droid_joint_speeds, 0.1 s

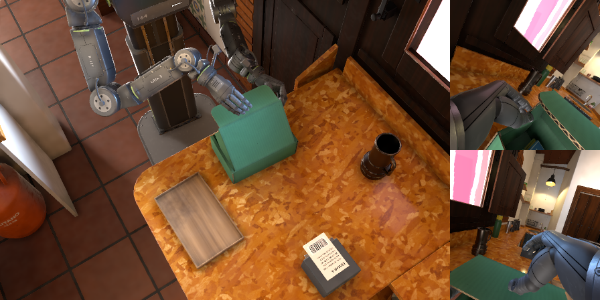R joints 39 14 -61 117 -7 -70 79, 499 99 234, 40 52 -76, 89 -1 46, 57, tips 12 4 104, 18 74 105, 4 75 105, -10 74 102, -23 75 91. L joints -14 9 -11 119 -47 -40 133, 506 218 134, 91 -33 -25, -35 -94 -1, 0, tips 12 -32 105, 18 -45 106, 3 -44 105, -10 -44 102, -23 -45 91. Torso joints 865. Base. Camera 1149 -221 1307, -43 17 -89, 44 90 -5

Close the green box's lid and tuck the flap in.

[-0.01, -0.03, -0.01, -0.02, -0.02, 0.00, 0.00, 0.28, 0.000, 0.000, 0.000, 0.000, 0.000, 0.000, 0.000, 0.000, 0.000, 0.000, 0.000, 0.000, 0.000, 0.000, 0.000, 0.00, 0.00, 0.00, 0.00, 0.00, 0.00, 0.00, 1.00, 0.000, 0.000, 0.000, 0.000, 0.000, 0.000, 0.000, 0.000, 0.000, 0.000, 0.000, 0.000, 0.000, 0.000, 0.000, 0.000, 0.000, 0.000, 0.00]
